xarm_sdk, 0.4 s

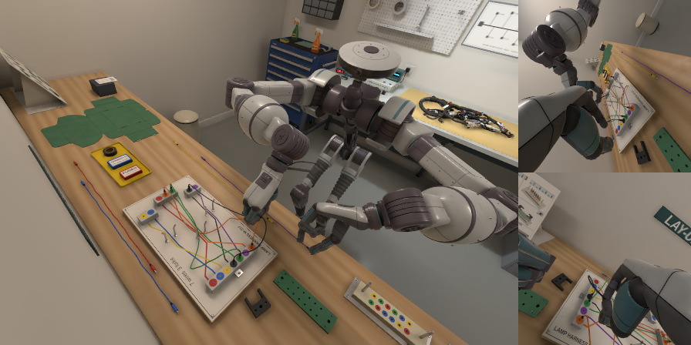R 858 98 199, 4 -1 -100, 100 0 4, 0, tips 24 51 132, 28 64 134, 9 56 79. L 824 260 225, 60 -10 -79, -1 99 -13, 10, tips 22 -36 153, 23 -79 155, 8 -54 93. Base. Camera 1207 352 777, -59 -45 -67, -68 72 11
right.set_servo_cartesian([857.8, 98.4, 199.1, 177.8, 0.6, 90.1])
right.set_gripper_position(0)
right.move_thumb(24.3, 50.7, 132.4)
right.move_index(28.2, 64.2, 134.3)
right.move_middle(9.0, 55.6, 78.9)
left.set_servo_cartesian([824.2, 260.4, 225.0, -170.8, 36.5, -174.0])
left.set_gripper_position(73)
left.move_thumb(21.5, -36.3, 152.9)
left.move_index(23.5, -79.3, 155.3)
left.move_middle(8.4, -54.4, 93.1)
base.move(0.0, 0.0, 0.0)

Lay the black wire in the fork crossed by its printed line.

right.set_servo_cartesian([837.5, 82.3, 179.1, 177.9, 0.7, 90.0])
right.move_thumb(27.6, 71.4, 119.5)
right.move_index(32.2, 45.1, 121.3)
right.move_middle(9.0, 55.3, 79.2)
left.set_servo_cartesian([824.2, 260.4, 225.1, -170.8, 36.5, -174.0])
left.set_gripper_position(75)
left.move_thumb(21.4, -35.9, 152.7)
left.move_index(23.4, -79.2, 155.3)
left.move_middle(8.3, -54.3, 92.2)
base.move(0.0, 0.1, 0.0)
